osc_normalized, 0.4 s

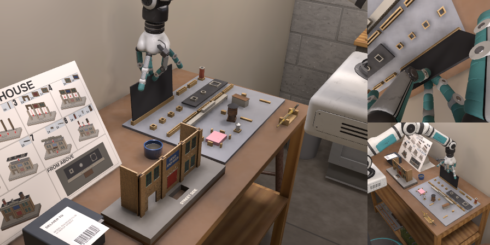R 738 -75 133, 4 0 -100, 100 2 4, 1, tips 0 -7 146, 109 -35 133, 5 7 147, -6 7 147, -108 -35 133. Base. Camera -16 952 690, 45 -74 -49, -84 -54 4

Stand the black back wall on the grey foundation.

[0.010, 0.003, 0.138, 0.000, 0.000, 0.000, 0.94, 0.000, -0.007, 0.002, -0.030, 0.012, 0.026, 0.000, 0.000, 0.000, -0.005, 0.006, 0.004, 0.050, 0.016, 0.035, 0.000, 0.000, 0.000]
